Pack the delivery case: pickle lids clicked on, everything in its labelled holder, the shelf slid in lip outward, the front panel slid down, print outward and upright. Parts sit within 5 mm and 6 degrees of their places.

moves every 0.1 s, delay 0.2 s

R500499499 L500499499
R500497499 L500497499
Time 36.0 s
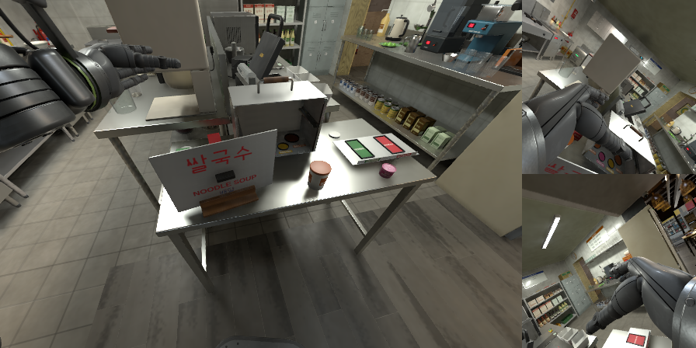C544 R588493329478513597590465526081t513490603i518589604m503590605r489590602l476588586e623521228 L457515338569513571571499430081t513510603i518411604m503411605r489410602l476412586e378539271

R500492499e500493500 L500492499e500493500
R499485498e500485500 L500485499e500486500
R499477498e500477500 L499477498e500478500
R499470498e499471500 L499470498e500473501
R500466499e498468499 L499467498e501470501
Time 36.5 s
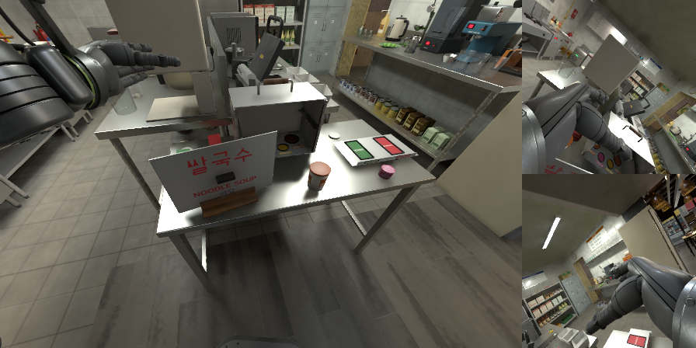C544 R588492329478514597590465526081t513490603i518589604m503590605r489590602l476588586e623520227 L457514338569513571571499430081t513510603i518411604m503411605r489410602l476412586e378538271

R500469499e499470500 L500469499e501472501
R500471499e500472500 L500471499e501472501
R500471499e500471500 L500471499e500472501
R500471498e500471500 L500471499e500471500
R500470498e500470500 L500470499e500471500
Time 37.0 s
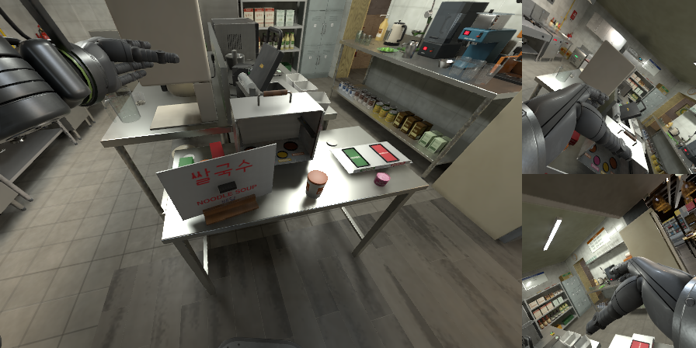C544 R588491329478514596590465526081t513490603i518589604m503590605r489590602l476588586e622519227 L457513338569513571571499430081t513510603i518411604m503411605r489410602l476412586e378538271

R500470498e500470500 L500470499e500471500
R500470499e500470500 L499470499e500471500
R500470499e500470500 L499470499e500471500
R499471499e500471501 L499471498e500471500
R499475499e501474501 L500474498e499472499
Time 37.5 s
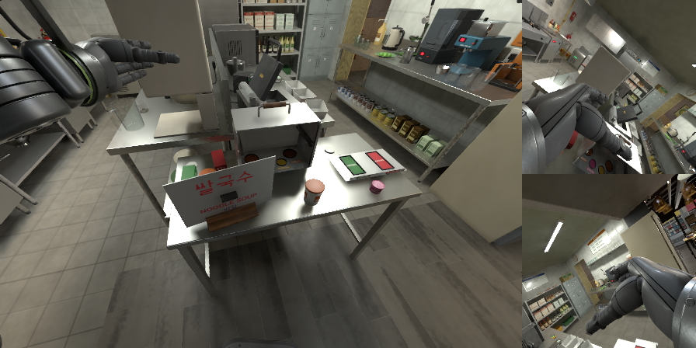C544 R588491329478514597590465526081t513490603i518589604m503590605r489590602l476588586e622519227 L457513338569513571571499430081t513510603i518411604m503411605r489410602l476412586e378538271

R499481498e502480502 L500481498e499477498
R500489498e502488501 L500489499
hold
hold
hold
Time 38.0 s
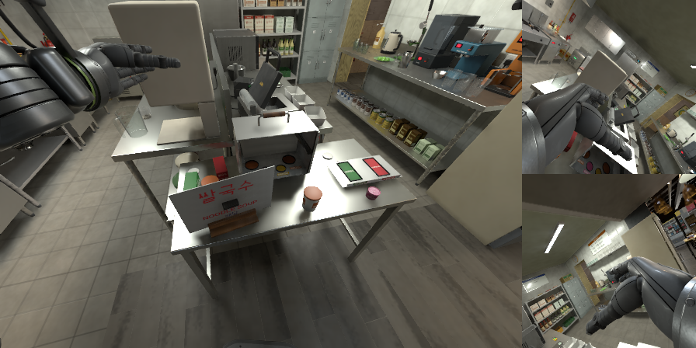C544 R588493329478514597590465526081t513490603i518589604m503590605r489590602l476588586e623521228 L457515338569513571571499430081t513510603i518411604m503411605r489410602l476412586e378539271

hold
B503499501
B509497505
B518494510
B528491514
B536489518
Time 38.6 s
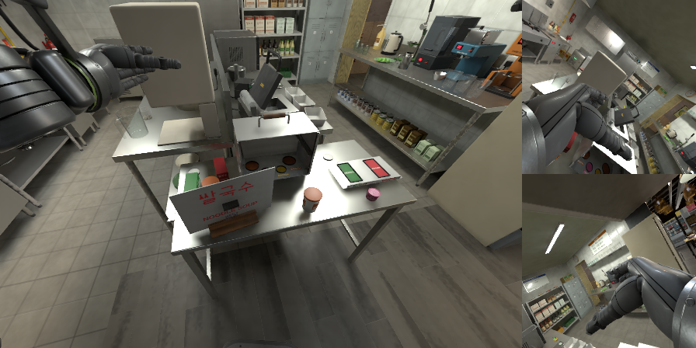C544 R588493329478513597590465526081t513490603i518589604m503590605r489590602l476588586e624521231 L457515339569513571571499430081t513510603i518411604m503411605r489410602l476412586e378539273

B543487522
B549485525
B553483527
B556483528
B558483529
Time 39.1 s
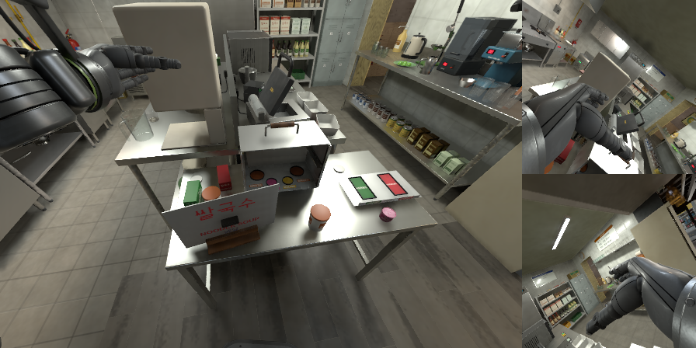C544 R588493329478514597590465526081t513490603i518589604m503590605r489590602l476588586e624521232 L457515338569513571571499430081t513510603i518411604m503411605r489410602l476412586e379539273

B558483529
B556483529
B552484527
B547485524
B541487521
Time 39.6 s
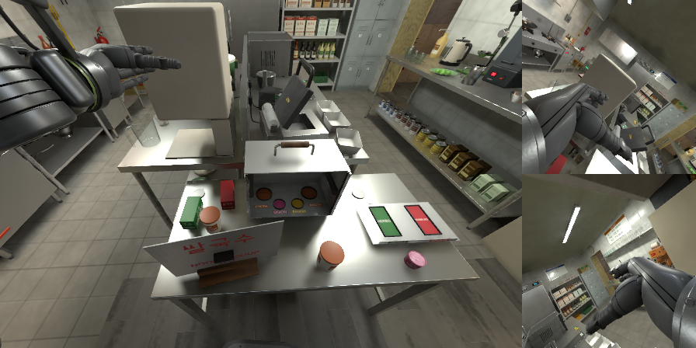C544 R588493329478514596590465526081t513490603i518589604m503590605r489590602l476588586e624521231 L457515338569514571571499430081t513510603i518411604m503411605r489410602l476412586e378538272

B535489518
B527491514
B518494509
B508497504
hold
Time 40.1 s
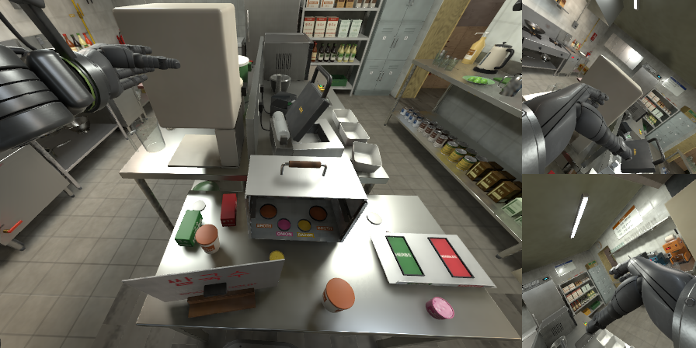C544 R588493328478514596590465526081t513490603i518589604m503590605r489590602l476588586e623521227 L457515338569514571571499430081t513510603i518411604m503411605r489410602l476412586e378538270

hold
hold
hold
hold
hold
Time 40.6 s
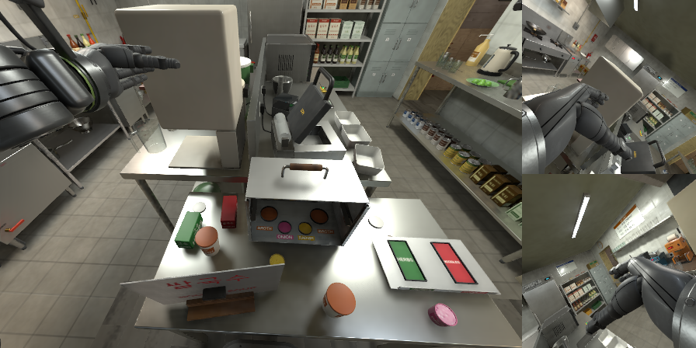C544 R588493329478513597590465526081t513490603i518589604m503590605r489590602l476588586e623521228 L457515338569513571571499430081t513510603i518411604m503411605r489410602l476412586e378539272

hold
hold
hold
hold
hold
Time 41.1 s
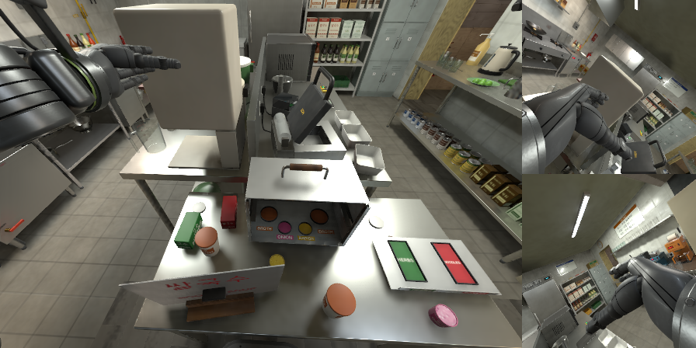C544 R588493329478513597590465526081t513490603i518589604m503590605r489590602l476588586e623521228 L457515338569513571571499430081t513510603i518411604m503411605r489410602l476412586e378539271

L497512506499504505500t500497501i500504501m500504500r500504500l500503502
L495524514497508510500t500491501i500509501m500509500r500510500l500507504
L491540523495512517500t500494501i500504501m500502500r500506500l500504502
L489552530494515521500t500478503i500510502m500506500r500506500l500505502
L488560533493517524500t500498500i500503500
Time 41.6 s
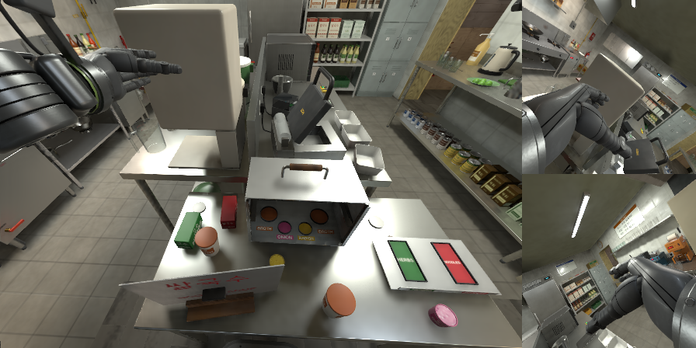C544 R588493329478514597590465526081t513490603i518589604m503590605r489590602l476588586e623521227 L456519341572519567568502427076t513505605i518418606m503416605r490416602l476416588e376541268

L488564534493518526500t500499499r500504500
L489566533493519526500m500503500r500502500
L489567532493519526500t500492500i500503500m500504500l500498499
Re500500501 L490567531494518525500t501471497i500515500m500510499e505506512
L490568530495518525500t500502500i500500499m500501500e508505516
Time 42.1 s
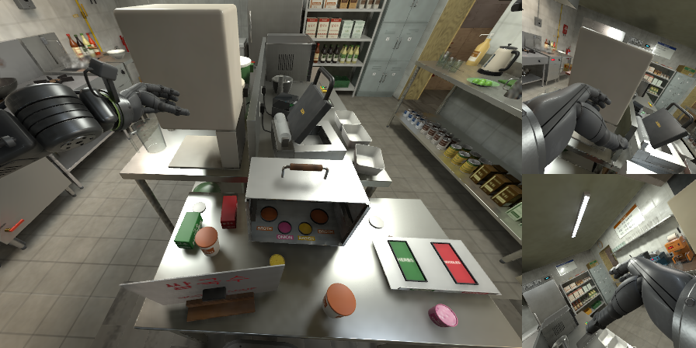C544 R588493329478514597590465526081t513490603i518589604m503590605r489590602l476588586e623521227 L452545354574550546546513412066t513499605i518421606m503421605r490421602l477423591e375547266

L491568528496517525500i500496499m500498500e509506521
L491569527496517525500e511508523
L491570525497517524500e513508525
L491571523497517523500m500499500
L491571520498517523500
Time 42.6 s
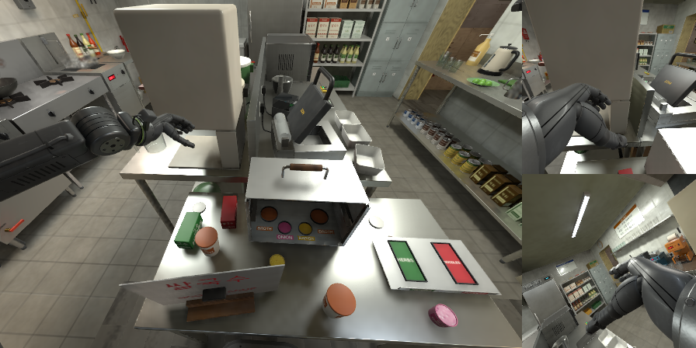C544 R588493329478514597590465526081t513490603i518589604m503590605r489590602l476588586e623521227 L448573365561576524517517403063t513498605i518423605m503423605r490421602l478423591e379549274

L490571518499517522500
L489572515500518522500
L489573512500518521500
L488573508500518521500e519518521
L487573504500518520500e519519519
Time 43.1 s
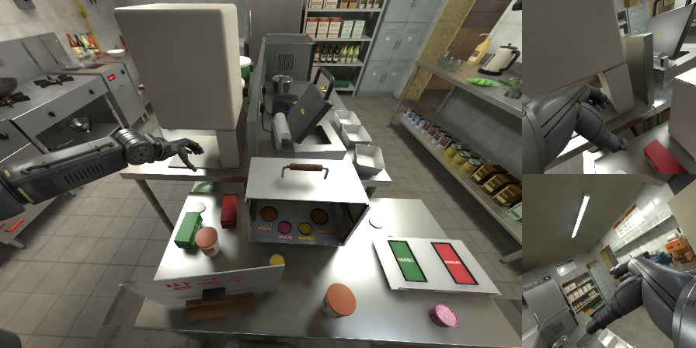C544 R588493329478514597590465526081t513490603i518589604m503590605r489590602l476588586e623521227 L444603373539591509487515402065t513500605i518422605m503422605r490421602l478423591e385555283

L485573499500518519500
L484573495500518518500
L483570491500518517500
L483566488500517516500
L485554487500514513500
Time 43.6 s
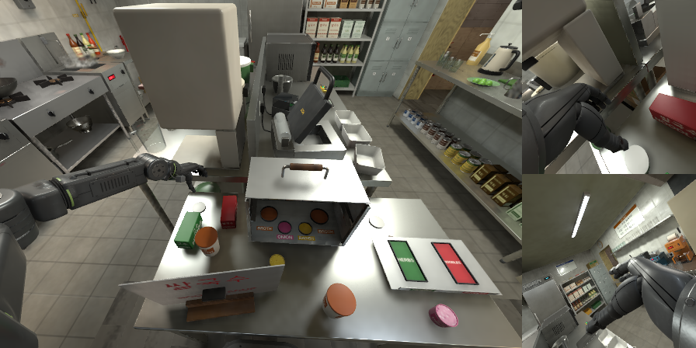C544 R588493329478514597590465526081t513490603i518589604m503590605r489590602l476588586e623521227 L437633373516599501460508409065t513500605i518422605m503422605r490421602l478423591e392564289

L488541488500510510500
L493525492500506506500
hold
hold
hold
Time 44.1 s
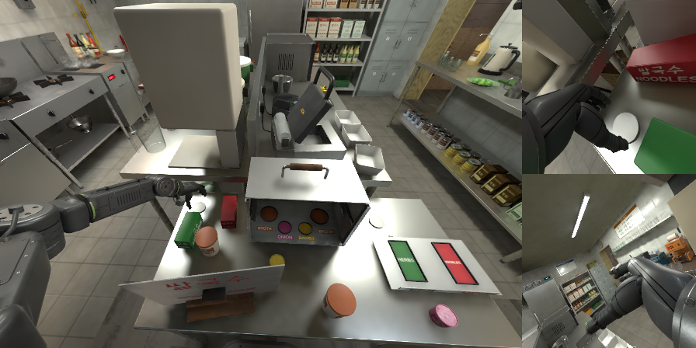C544 R588493329478514597590465526081t513490603i518589604m503590605r489590602l476588586e623521227 L432651369501600500446500416065t513500605i518422605m503422605r490421602l478423591e395572290

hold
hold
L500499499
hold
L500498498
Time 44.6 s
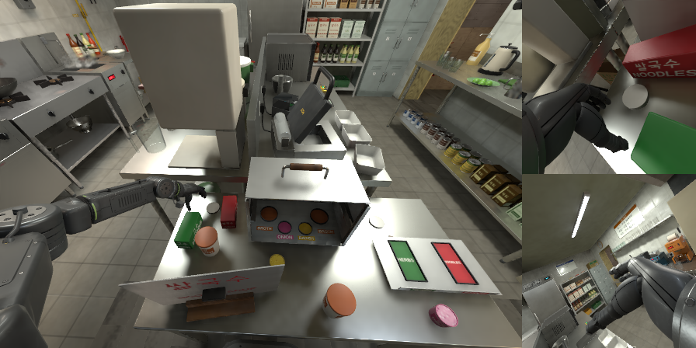C544 R588493329478514597590465526081t513490603i518589604m503590605r489590602l476588586e623521227 L432652369500600500445500416065t513500605i518422605m503422605r490421602l478423591e396572290

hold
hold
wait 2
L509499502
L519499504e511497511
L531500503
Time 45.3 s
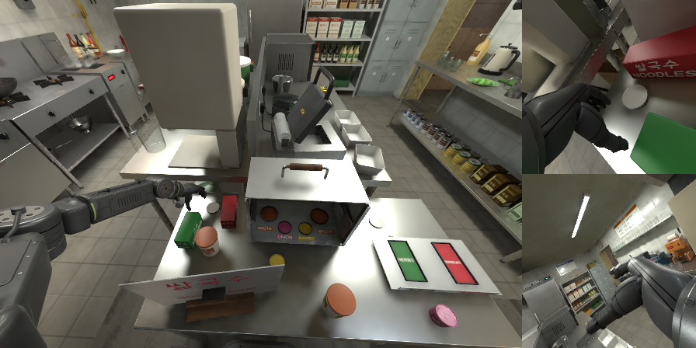C544 R588493329478514597590465526081t513490603i518589604m503590605r489590602l476588586e623521227 L432652369500600500445500416065t513500605i518422605m503422605r490421602l478423591e395572290

L536500499
L534500495
L528500493
L518499494501501500500
hold
